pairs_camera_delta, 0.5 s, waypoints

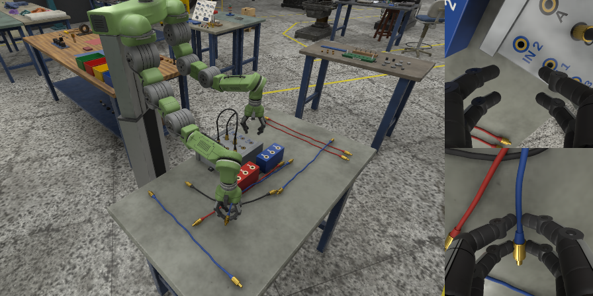R 23 250 993, 1 81 59, 98 13 -18, 3, tips 18 -9 146, 18 10 147, -18 13 145, -18 -13 145. L 155 -92 1311, 1 78 62, -98 -11 15, 44, tips 18 30 146, 18 -30 146, -18 -30 146, -18 30 146. Base. Camera 852, -1 -80 -60

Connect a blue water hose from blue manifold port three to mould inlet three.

R: position x=+8 y=-2 z=-1 rotation rx=+0.0 ry=-1.3 rz=-1.1 grip=-3 thumb thumb_x=+0 thumb_y=+47 thumb_z=-39 index index_x=+0 index_y=-57 index_z=-61 middle middle_x=+0 middle_y=-54 middle_z=-54 ring ring_x=+0 ring_y=+54 ring_z=-53 | L: position x=+0 y=-1 z=+0 grip=-1 thumb thumb_x=+0 thumb_y=+0 thumb_z=+0 index index_x=+0 index_y=+0 index_z=+0 middle middle_x=+0 middle_y=+0 middle_z=+0 ring ring_x=+0 ring_y=+0 ring_z=+0
